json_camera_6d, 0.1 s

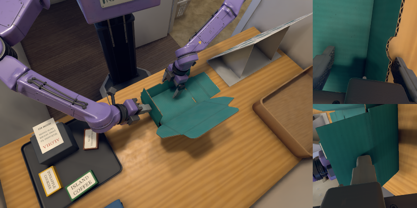R -37 17 667, 65 -12 75, -55 61 57, 0. L 68 -81 814, -24 51 83, -47 -81 36, 94. Base. Camera 713, 7 -42 -90
{"right": {"position": [-0.037, 0.017, 0.667], "rotation": [0.523, 0.785, -0.330, -0.551, 0.608, 0.572], "gripper": 0.000}, "left": {"position": [0.068, -0.081, 0.814], "rotation": [-0.852, 0.301, -0.429, -0.468, -0.806, 0.362], "gripper": 0.094}, "base": [0.000, 0.000, 0.000]}

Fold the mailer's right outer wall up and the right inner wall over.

{"right": {"position": [-0.024, 0.019, 0.684], "rotation": [0.523, 0.786, -0.330, -0.575, 0.611, 0.544], "gripper": 0.035}, "left": {"position": [0.065, -0.078, 0.822], "rotation": [-0.851, 0.300, -0.431, -0.458, -0.825, 0.330], "gripper": 0.094}, "base": [0.000, 0.000, 0.000]}
